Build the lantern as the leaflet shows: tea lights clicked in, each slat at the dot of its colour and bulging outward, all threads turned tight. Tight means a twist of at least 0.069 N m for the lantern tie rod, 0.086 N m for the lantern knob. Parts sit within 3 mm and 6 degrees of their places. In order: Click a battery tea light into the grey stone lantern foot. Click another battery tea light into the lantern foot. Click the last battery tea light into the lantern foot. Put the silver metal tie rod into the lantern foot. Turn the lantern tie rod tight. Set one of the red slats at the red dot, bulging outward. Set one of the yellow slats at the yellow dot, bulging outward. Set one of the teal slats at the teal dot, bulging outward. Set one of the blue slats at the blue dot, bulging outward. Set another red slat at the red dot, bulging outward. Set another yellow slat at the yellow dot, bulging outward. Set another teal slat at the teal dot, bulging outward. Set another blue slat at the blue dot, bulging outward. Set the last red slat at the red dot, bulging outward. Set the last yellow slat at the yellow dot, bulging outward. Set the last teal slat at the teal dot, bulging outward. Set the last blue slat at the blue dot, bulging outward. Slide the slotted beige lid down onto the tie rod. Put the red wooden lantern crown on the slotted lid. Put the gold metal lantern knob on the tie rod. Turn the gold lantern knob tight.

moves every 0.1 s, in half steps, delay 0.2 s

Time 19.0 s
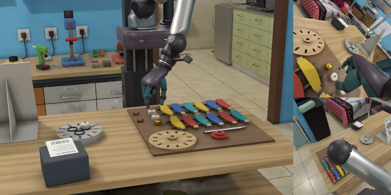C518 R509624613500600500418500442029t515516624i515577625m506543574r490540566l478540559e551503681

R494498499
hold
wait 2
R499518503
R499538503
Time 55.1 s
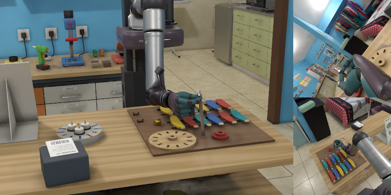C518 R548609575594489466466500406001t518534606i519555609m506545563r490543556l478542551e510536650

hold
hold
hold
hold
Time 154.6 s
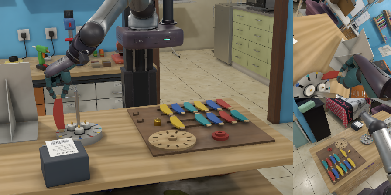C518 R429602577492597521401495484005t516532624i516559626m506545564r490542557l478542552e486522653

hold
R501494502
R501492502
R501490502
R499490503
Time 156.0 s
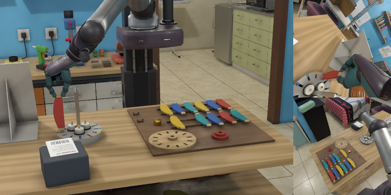C518 R429601577491597522402495481005t516532624i516559626m506545564r490542557l478542552e486520654

R501510502
R499512503
R501514502
R499514503t500508498
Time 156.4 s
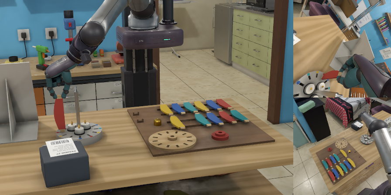C518 R429603577491597522402496480005t516532624i516559626m506545564r490542557l478542552e486521653

R501514502
R502510503
R502506503
hold
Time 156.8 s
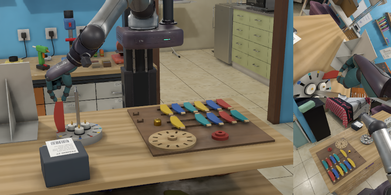C518 R429605577491597522402496480005t515532624i516559626m506545564r490542557l478542552e486522653

R499498503
hold
hold
hold
hold
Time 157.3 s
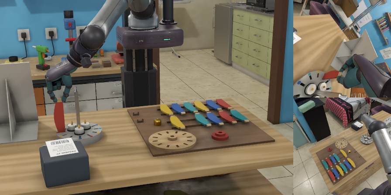C518 R429605577491597522402496480005t515532624i516559626m506545564r490542557l478542552e486522653

hold
R502498503t500504499i500496499
Rt500501500i500499500
Rt500498500i500502500
Rt500496500i500504500
Rt500493500i499508500m500500502r500499501l500499501
Rt500495500i499508500m500499505r500500503l500498503
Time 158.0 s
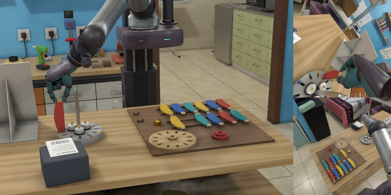C518 R429605577491597522402496480008t515530625i516561626m506545564r490542557l478542552e486522653

Rt500498500i499504500m500500504r500500504l500499503
Rm500499506r500499503l501498503
Rm500499505r500500502l501498503
Rr500500502l501499503
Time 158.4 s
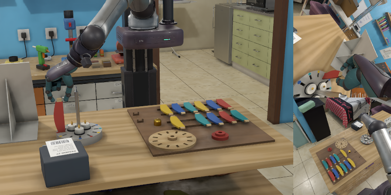C518 R429605577491597522402496480016t515526625i515568626m506544568r490542561l478540555e486522653

Rm500500502r500500502
Rm500501502r500500502
R501496502r500500502l500500501
R501494502
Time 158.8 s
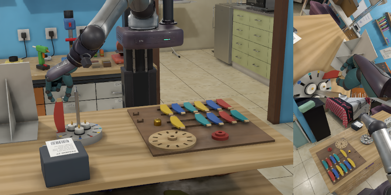C518 R429605577491597522402496480015t515526625i515568626m507544574r490541564l479539559e486522653

R501480502r500499501
R501450502r500499501
R511418507
R540392518497500499500
R575400533494500499500
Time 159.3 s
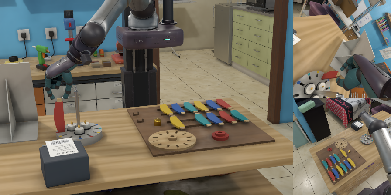C518 R429599577491597522402496480015t515526625i515568626m507544574r490540566l479539559e486519654

R614440546492500498500
R640488556492498498500
R653526562492498495500
R657544562492498495500e585446537
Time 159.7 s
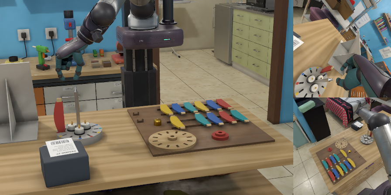C518 R444588583492598518402496480015t515526625i515568626m507544574r490540566l479539559e496502661

R657550564491500494500e581460534
R655550563491500496500e580470532
R655550563491500496500
R657550562491500496500
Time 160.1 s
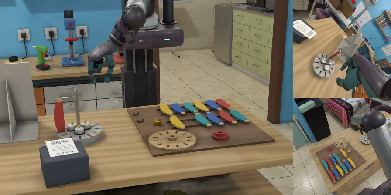C518 R466594591494599514402497479015t515526625i515568626m507544574r490540566l479539559e507495665

R655552563491498494500
R655552563491498494500
R655552563491498494500
R653556562491500496500e579512524
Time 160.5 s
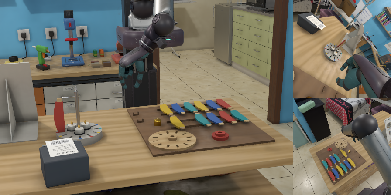C518 R491603601496600508402498479015t515526625i515568626m507544574r490540566l479539559e520492671

R649566560491500496500
R629580554492498495500
R593592538
R553588524
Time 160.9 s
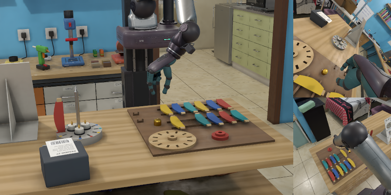C518 R518614612498600503402499478015t515526625i515568626m507544574r490540566l479539559e536495676

R522560512499500498500
R506530506
hold
hold
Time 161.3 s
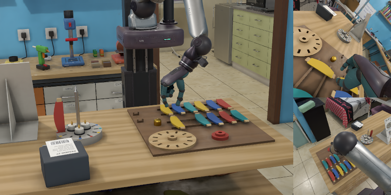C518 R525625614499600502403500478015t515526625i515568626m507544574r490540566l479539559e542502674

hold
hold
hold
R496498500
R494498499
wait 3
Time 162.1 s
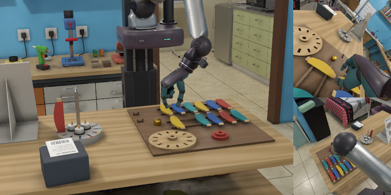C518 R525626614500600502403500478015t515526625i515568626m507544574r490540566l479539559e542502674

R497526502
R497550502
R497564502
R498556501
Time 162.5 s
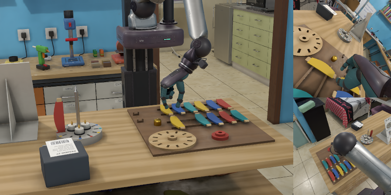C518 R524629614500600502403500478015t515526625i515568626m507544574r490540566l479539559e543505673

R498536501
hold
hold
R498500501
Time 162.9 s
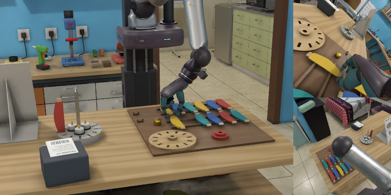C518 R524636614500600502403500478015t515526625i515568626m507544574r490540566l479539559e545510671

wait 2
Rt500506500i501493500
hold
Rt500506500i501492500
Rt500505500i501492500
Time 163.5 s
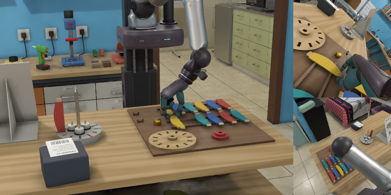C518 R525636614500600502403500478011t515529625i515564626m506544574r490540566l479539559e545511671

Rt500505500
Rt500503499i500495498m500500499
R498490501m500500498r500500498l500501499
R498476501m500500497l501501498
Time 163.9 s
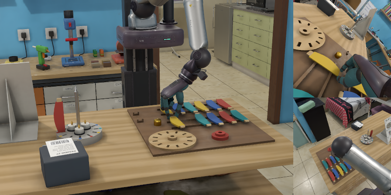C518 R524636614500600502403500478005t515532625i516559627m506544574r490540566l479539559e545511671

R498448501r500500498
R497414502e476436525
R497380502e467414537
R498356501e459402547
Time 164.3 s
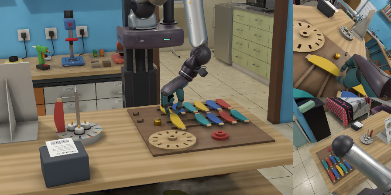C518 R525630614500600501403500478006t515531625i516559626m507544572r490540563l479539557e544506673

R497352502e459406552
R498364501
R497398502
R497438502
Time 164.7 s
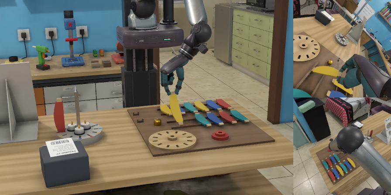C518 R525608614500600501403500478006t515531625i516558626m507544572r490540563l479539557e537490681

hold
hold
hold
R498498501
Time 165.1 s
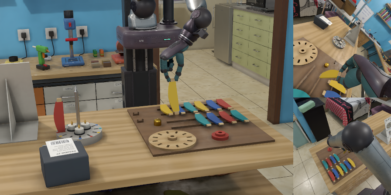C518 R524600614500600502403500478005t515531625i516558626m507544572r490540563l479539557e535486684

R494496499t501507498i501496499m500500498r500500499l500500499
R471490488503496501500t501509497i501494498m500500497r500500497l500500498
R440482472506492501500m500500497l500500498
R401476451508486502500i501492498m500500497r500500497l500500498
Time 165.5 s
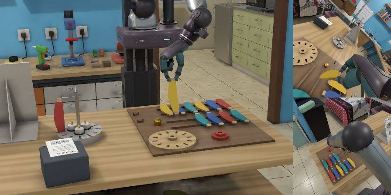C518 R524600614500600502403500478005t515532624i516559626m507544571r490540563l479539557e535486684

R372474436511482502500t501508498m500500497l500501498
R354474429512480504500m500500497r500501498
R347476426512480504500e422512455
R346476425513478506500m500500498r500501498l500501498e417518455
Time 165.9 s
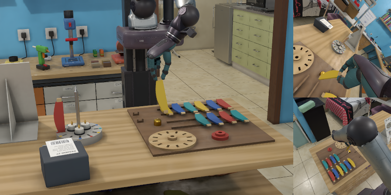C518 R507596605498600507405500469004t515532624i516559626m507544566r490541559l478540554e526486679

R346476425513478506500
R344476426513478506500
R347476426513478506500
R347476426511478507500
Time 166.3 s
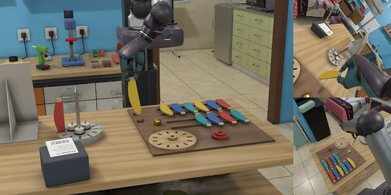C518 R483592592493599515409500458004t515532624i516559626m507544565r490541557l478541552e513489671

R347476426511478507500
R347476426511478507500
R347476426511478510500
R347478426511478510500
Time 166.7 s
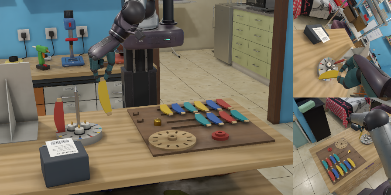C518 R458589580488597521415501447004t515532624i516559626m507544564r490541557l478541552e500497664

R352484430511478510500
R371508446509480506500
R401536470506484506500
R454558503503488505500
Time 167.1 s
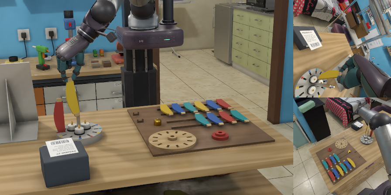C518 R435586568480595526422501438004t515532624i516559626m507544564r490541557l478541552e486511657

R502566525e503498501
R524548530
hold
R511508510
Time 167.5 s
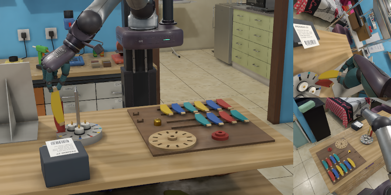C518 R429595569477594526425500434004t515532624i516559626m507544564r490541557l478541552e483515656

hold
hold
hold
hold
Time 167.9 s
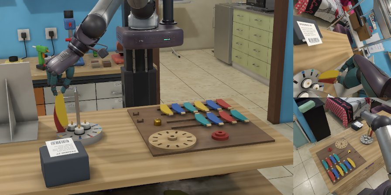C518 R431597570477594526425500434004t515532624i516559626m507544564r490541557l478541552e484513656

hold
R502498503
hold
R504498502
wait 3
R506514506493494511500
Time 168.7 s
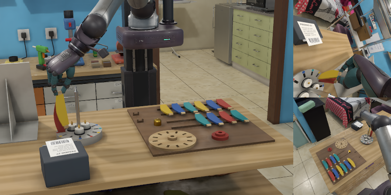C518 R431597570477594526425500434004t515532624i516559626m507544564r490541557l478541552e485513656

R511528510487488520500
R514528510488488519500t500507498i501491497r499501500
R510516508491492513500
hold
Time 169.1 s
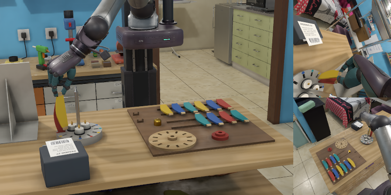C518 R432600570470593521428493431004t515532624i516559626m507544564r490542557l478541552e490511656

hold
hold
hold
hold
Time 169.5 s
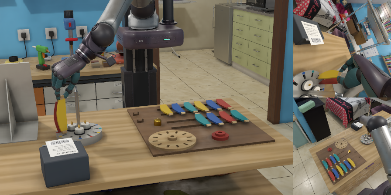C518 R433601571467592518430489430005t515532624i516558626m507544564r489542557l478541552e492511656

R499500503502502499500
R498502504502504499500
R497506502
R498508501
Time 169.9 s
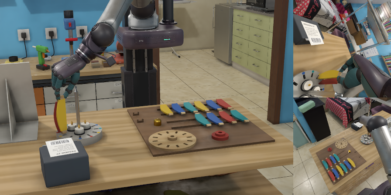C518 R433601571467592518429489430005t515532624i516558626m507544564r489542557l478541552e492511656

R499510503
R501512502
R499512503
R501514502
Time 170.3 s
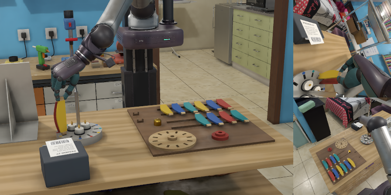C518 R432602571467592520428489431005t515532624i516558626m507544564r489542557l478541552e491513656

R499514503
R501512502
hold
hold
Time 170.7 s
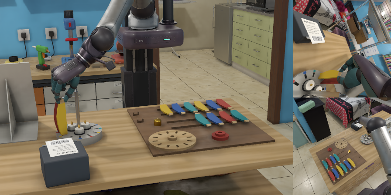C518 R432605571467592520428489431005t515532624i516558626m507544564r489542557l478541552e492514655

hold
Rt501505499i501495498
Rt500501500i500499500
Rt500498500i500502500
Rt500496500i499503500
Rt500493500i499509499m500500502r500499501l500499501
Rt501493500i499509499r500500503l501498503
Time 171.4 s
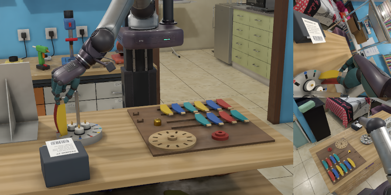C518 R432605571467592520428489431006t514531624i516560626m507544564r489542557l478541552e492515655

Rt501497500i500506500m500497505r500500504l501498503
Rt501501500i500501500m500498505r500499503l501499505
Rr500500502
Rm500500502r500500502l500500503
